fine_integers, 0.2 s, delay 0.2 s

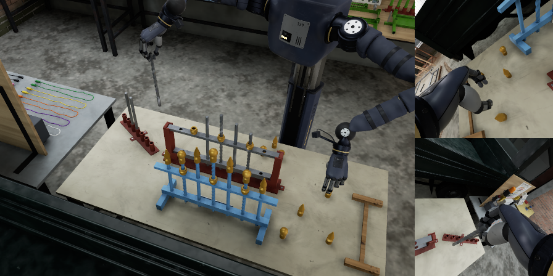R 614 -338 494, 8 -4 -100, 89 -44 9, 4, tips 15 38 124, 24 58 125, 6 56 125, -10 43 56, -22 41 51. L 420 419 143, 0 0 -100, -91 -42 0, 40, tips 15 -19 124, 24 -74 125, 6 -74 125, -10 -40 66, -21 -39 59. Base. Camera 1343 652 1252, -51 -48 -71, -68 73 -1
61373,-33755,49383,26062,16178,693,444,1458,3758,12377,2434,5781,12519,611,5624,12474,-1048,4293,5587,-2192,4141,5095,41989,41901,14305,26397,-16946,1,4025,1475,-1909,12437,2377,-7442,12542,625,-7426,12550,-964,-3982,6631,-2114,-3945,5936,0,0,0

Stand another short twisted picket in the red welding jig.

61485,-23750,50838,25883,16582,673,0,1595,5027,11912,2264,5053,12250,592,5157,12255,-1025,4263,5578,-2122,4064,5156,41967,41944,14295,26394,-16946,7,4028,1480,-1888,12438,2369,-7385,12537,619,-7365,12543,-970,-3983,6644,-2089,-3947,5940,1,2,4
